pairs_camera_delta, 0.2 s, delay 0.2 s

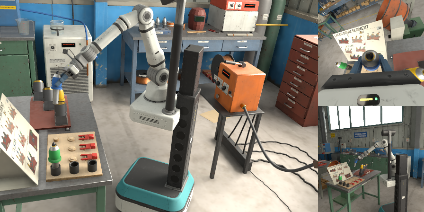R -520 -115 1649, -67 71 -23, -47 -16 87, 48. Base. Camera 999, 8 -89 -45

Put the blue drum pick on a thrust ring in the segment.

position x=-42 y=-67 z=+73 rotation rx=-4.5 ry=+4.7 rz=-0.3 grip=-15 | base forward=+0 left=+0 turn_left=+0.0
